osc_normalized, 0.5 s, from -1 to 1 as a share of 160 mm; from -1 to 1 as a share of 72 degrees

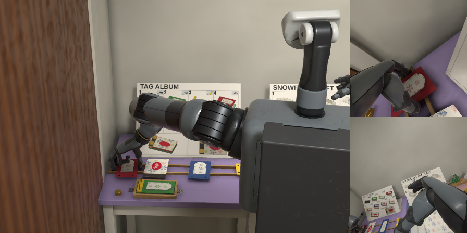R 490 -92 1213, 12 86 -50, 99 -15 -1, 96, tips 17 -13 122, 29 106 123, 6 107 125, -18 107 121. L 539 632 818, 0 1 -100, 22 -98 -1, 76, tips 17 0 124, 28 -93 125, 6 -92 124, -13 -40 61. Base. Camera -1015 39 1787, 88 23 -42, 25 -97 -1

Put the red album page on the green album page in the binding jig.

[0.000, 0.000, 0.000, 0.000, 0.000, 0.000, -1.00, 0.000, 0.000, 0.000, 0.000, 0.000, 0.000, 0.000, 0.000, 0.000, 0.000, 0.000, 0.000, -0.003, -0.004, 0.086, 0.000, 0.000, -0.007, -0.27, -0.001, -0.023, 0.002, -0.001, 0.009, 0.004, 0.000, -0.002, 0.001, 0.000, -0.007, -0.017, 0.000, 0.000, 0.000]
